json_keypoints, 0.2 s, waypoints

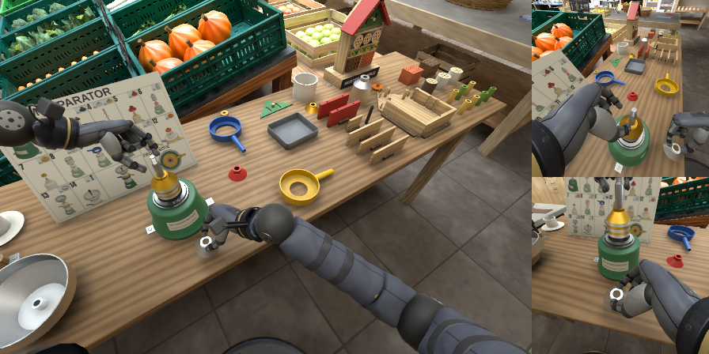R 377 175 849, -30 49 -82, 85 52 0, 12, tips 15 26 124, 15 62 126, 6 45 63, -10 42 57, -22 41 51. L 483 308 1002, -10 -56 -82, -98 20 -1, 21, tips 14 -23 124, 15 -73 125, 6 -45 64, -10 -43 57, -22 -41 52. Base. Head 6 50. Camera 126 8 1405, 63 6 -77, 10 -100 0
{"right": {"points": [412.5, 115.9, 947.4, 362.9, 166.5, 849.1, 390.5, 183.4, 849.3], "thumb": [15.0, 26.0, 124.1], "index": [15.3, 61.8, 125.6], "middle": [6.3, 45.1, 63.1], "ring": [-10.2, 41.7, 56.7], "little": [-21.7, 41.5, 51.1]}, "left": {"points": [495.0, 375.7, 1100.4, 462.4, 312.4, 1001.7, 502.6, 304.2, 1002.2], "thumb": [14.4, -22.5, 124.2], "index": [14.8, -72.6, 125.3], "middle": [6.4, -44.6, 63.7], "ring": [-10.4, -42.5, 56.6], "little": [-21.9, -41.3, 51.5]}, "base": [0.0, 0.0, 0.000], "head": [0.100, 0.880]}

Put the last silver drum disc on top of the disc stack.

{"right": {"points": [421.2, 108.9, 997.2, 375.1, 161.1, 899.0, 391.7, 172.2, 899.1], "thumb": [16.0, 38.5, 121.3], "index": [16.8, 49.7, 121.6], "middle": [6.3, 45.2, 62.9], "ring": [-10.5, 42.0, 56.5], "little": [-21.4, 41.6, 50.6]}, "left": {"points": [520.2, 386.7, 1134.2, 486.1, 321.6, 1035.4, 541.0, 315.3, 1036.1], "thumb": [14.4, -12.4, 124.2], "index": [14.8, -81.2, 125.1], "middle": [6.4, -44.6, 69.7], "ring": [-10.4, -40.5, 63.6], "little": [-20.9, -39.3, 57.5]}, "head": [0.098, 0.881]}
